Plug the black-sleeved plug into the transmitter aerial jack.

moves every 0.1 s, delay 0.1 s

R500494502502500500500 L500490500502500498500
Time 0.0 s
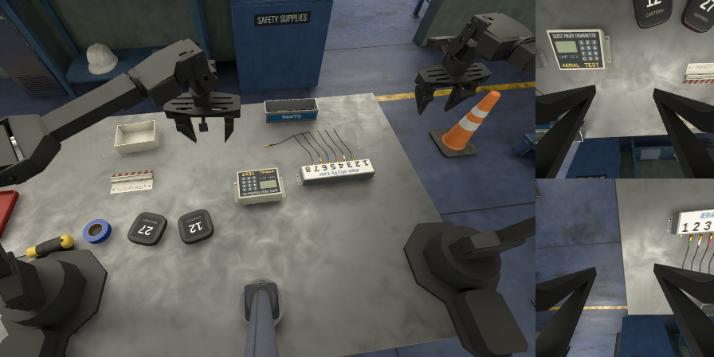C557 R604614378500600498400500491066 L464613352498600498400498492066

R494495503502502500500
R486495506503505501500
R469499509502510502500
R451504513502516502500
R435508515501522503500
R423511515501526503500
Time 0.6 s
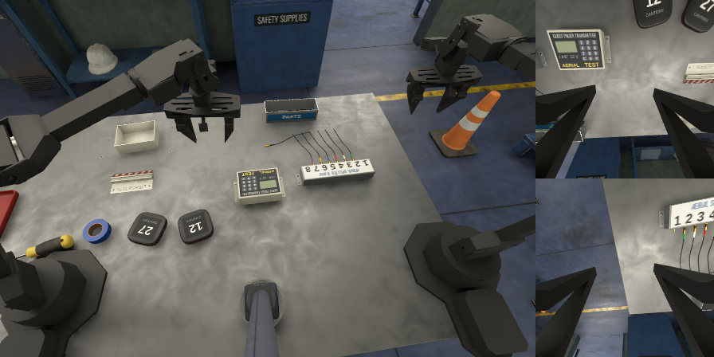C557 R598615379499600498400499503066 L464613352498600498400498492066

R418513515500528503500
R416514515500529504500
R415515516500529504500
R415515516500529504500
R415515516500530504500
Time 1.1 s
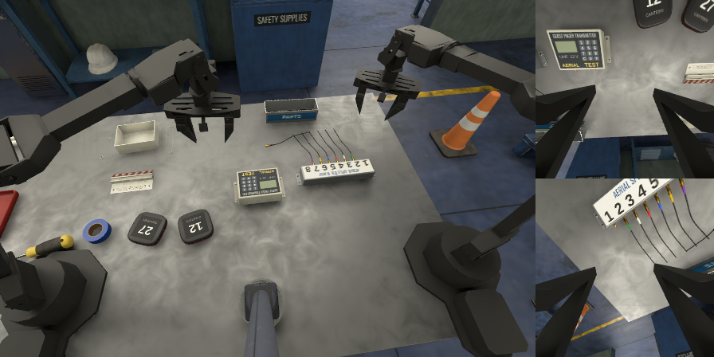C557 R568623383496600496410498543066 L464613352498600498400498492066

R415516515500530504500
R415516515499530504500
R416517514499529504500
R417518513499529504500
R418520513499530504500
